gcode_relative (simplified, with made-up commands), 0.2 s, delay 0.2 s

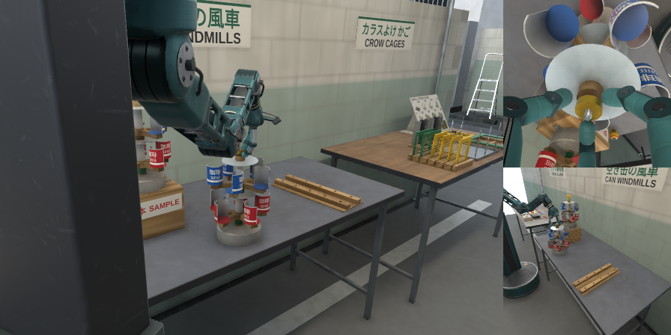R 677 156 315, 0 24 -97, -100 1 0, 37, tips 0 -27 152, 23 13 152, -23 13 152. Base. Camera -356 -364 643, 86 40 -32, 43 -90 2

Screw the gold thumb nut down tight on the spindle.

G91 G1 X0.0 Y0.0 Z0.0 A0.0 B0.0 C0.0 S27.6
M100 (thumb) 0.0 2.4 0.0
M100 (index) -1.5 -0.8 0.0
M100 (middle) 1.0 -0.5 0.0
